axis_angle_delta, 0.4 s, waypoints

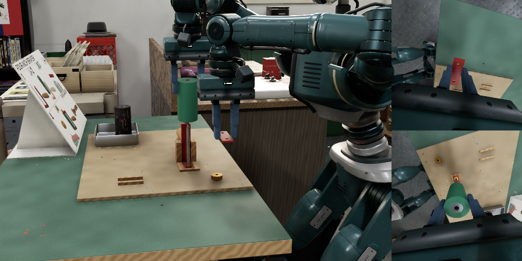R 453 80 220, 0 -11 -99, 100 0 0, 50. L 404 290 161, 0 0 -100, 100 0 0, 23. Base. Camera 606 1238 427, -14 -96 -26, -99 15 -1

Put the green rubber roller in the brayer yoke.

right position: -0.1 0.1 -1.0; gripper: 3.8
left position: 0.0 0.0 0.0; gripper: 1.2
base: 0.0 0.0 0.0
